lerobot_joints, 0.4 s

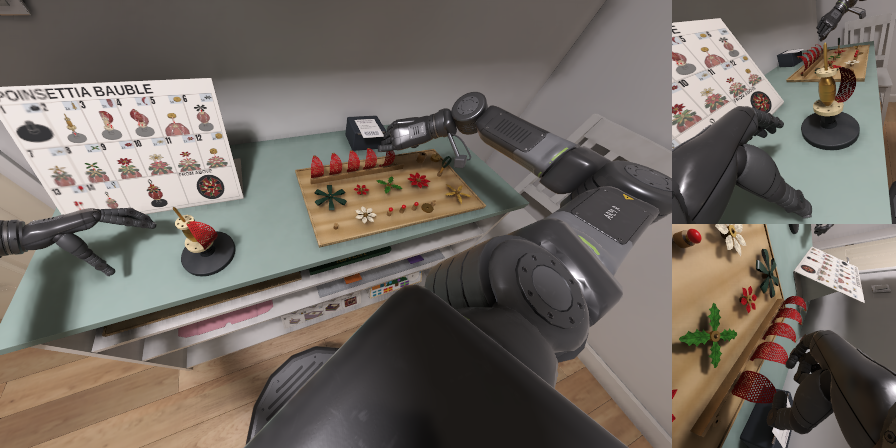R joints 109 106 -105 91 128 -50 -112, 405 -595 907, 60 -27 -75, 41 91 0, 19, tips 17 23 106, 17 71 108, 6 44 74, -10 40 66, -21 39 60. L joints 67 21 -42 51 105 -87 -48, 562 84 861, -36 -39 -85, -31 91 -29, 96, tips 15 12 123, 21 -106 124, 4 -106 125, -13 -107 122, -28 -104 102. Torso joints 228. Base. Head -43 49. Camera 99 -55 1306, 40 -44 -80, -67 -74 7
{"right_j1.pos": 109.1, "right_j2.pos": 106.4, "right_j3.pos": -105.4, "right_j4.pos": 90.9, "right_j5.pos": 127.7, "right_j6.pos": -50.0, "right_j7.pos": -111.8, "right_grip.pos": 20, "right_thumb_x.pos": 16.6, "right_thumb_y.pos": 22.9, "right_thumb_z.pos": 106.2, "right_index_x.pos": 16.7, "right_index_y.pos": 71.2, "right_index_z.pos": 107.9, "right_middle_x.pos": 6.2, "right_middle_y.pos": 43.6, "right_middle_z.pos": 74.0, "right_ring_x.pos": -9.9, "right_ring_y.pos": 40.2, "right_ring_z.pos": 65.9, "right_little_x.pos": -21.4, "right_little_y.pos": 39.1, "right_little_z.pos": 59.6, "left_j1.pos": 66.8, "left_j2.pos": 20.5, "left_j3.pos": -42.0, "left_j4.pos": 50.8, "left_j5.pos": 104.9, "left_j6.pos": -86.5, "left_j7.pos": -48.2, "left_grip.pos": 100, "left_thumb_x.pos": 15.1, "left_thumb_y.pos": 12.0, "left_thumb_z.pos": 123.1, "left_index_x.pos": 21.1, "left_index_y.pos": -105.7, "left_index_z.pos": 124.2, "left_middle_x.pos": 4.0, "left_middle_y.pos": -106.2, "left_middle_z.pos": 125.3, "left_ring_x.pos": -12.5, "left_ring_y.pos": -106.9, "left_ring_z.pos": 121.5, "left_little_x.pos": -28.1, "left_little_y.pos": -104.4, "left_little_z.pos": 102.2, "t1.pos": 227.9, "forward.pos": 0.0, "left.pos": 0.0, "turn_left.pos": 0.0, "pan.pos": -42.5, "tilt.pos": 49.0}

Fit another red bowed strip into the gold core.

{"right_j1.pos": 108.4, "right_j2.pos": 105.0, "right_j3.pos": -106.7, "right_j4.pos": 88.7, "right_j5.pos": 129.6, "right_j6.pos": -48.6, "right_j7.pos": -113.6, "right_grip.pos": 20, "right_thumb_x.pos": 16.6, "right_thumb_y.pos": 22.9, "right_thumb_z.pos": 106.2, "right_index_x.pos": 16.5, "right_index_y.pos": 70.8, "right_index_z.pos": 107.8, "right_middle_x.pos": 6.2, "right_middle_y.pos": 43.6, "right_middle_z.pos": 74.1, "right_ring_x.pos": -9.9, "right_ring_y.pos": 40.4, "right_ring_z.pos": 65.5, "right_little_x.pos": -21.2, "right_little_y.pos": 39.2, "right_little_z.pos": 59.7, "left_j1.pos": 66.8, "left_j2.pos": 20.6, "left_j3.pos": -42.0, "left_j4.pos": 50.8, "left_j5.pos": 104.9, "left_j6.pos": -86.5, "left_j7.pos": -48.1, "left_grip.pos": 100, "left_thumb_x.pos": 15.1, "left_thumb_y.pos": 12.0, "left_thumb_z.pos": 123.1, "left_index_x.pos": 21.1, "left_index_y.pos": -105.7, "left_index_z.pos": 124.2, "left_middle_x.pos": 4.0, "left_middle_y.pos": -106.2, "left_middle_z.pos": 125.3, "left_ring_x.pos": -12.5, "left_ring_y.pos": -106.9, "left_ring_z.pos": 121.5, "left_little_x.pos": -28.1, "left_little_y.pos": -104.4, "left_little_z.pos": 102.2, "t1.pos": 227.8, "forward.pos": 0.0, "left.pos": 0.1, "turn_left.pos": 0.0, "pan.pos": -42.5, "tilt.pos": 49.0}
